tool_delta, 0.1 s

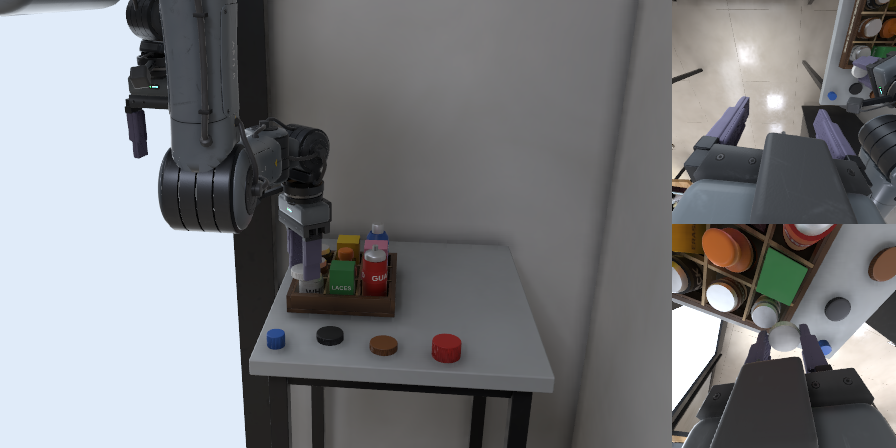R -55 467 1031, 0 100 0, 49 0 -87, 43. L -270 267 1039, 0 100 0, 96 0 -28, 94. Base. Camera 555, 0 35 94, 100 0 0

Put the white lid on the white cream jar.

R520481501501500512497 L500500500
